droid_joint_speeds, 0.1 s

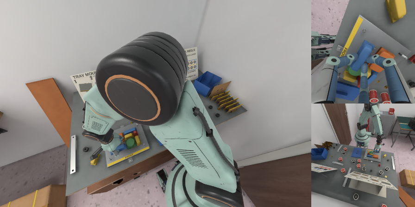R joints -45 25 117 -10 33 54, 285 307 901, 0 -1 -100, 100 0 0, 18, tips 0 -22 146, 11 10 144, -11 10 143. Torso joints 278. Base. Head -25 52. Camera 41 178 1521, 56 -26 -79, -42 -91 0

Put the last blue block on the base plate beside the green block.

[0.04, 0.05, 0.03, 0.01, -0.17, 0.05, 0.98, 0.000, 0.000, 0.000, 0.000, 0.000, 0.000, 0.000, 0.000, 0.000, 0.000, 0.000, 0.000, 0.00, 0.00, 0.00]
